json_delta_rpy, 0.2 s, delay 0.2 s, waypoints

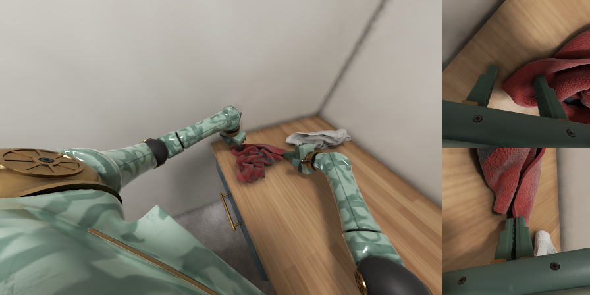R 650 31 834, 42 65 -64, 35 53 77, 2. L 573 264 818, 25 -3 -97, -6 -100 1, 52. Base. Head 34 49. Camera 137 44 1355, 55 37 -75, 56 -83 0

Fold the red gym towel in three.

{"right": {"position": {"x": -0.7, "y": 0.4, "z": -1.0}, "rotation": {"roll": 0.3, "pitch": -0.6, "yaw": 0.0}, "grip": 0.00}, "left": {"position": {"x": 0.3, "y": 0.0, "z": -3.4}, "rotation": {"roll": 0.6, "pitch": 0.8, "yaw": 0.0}}, "base": {"forward": 0.0, "left": -0.1, "turn_left": 0.0}, "head": {"pan": -0.2, "tilt": 0.0}}
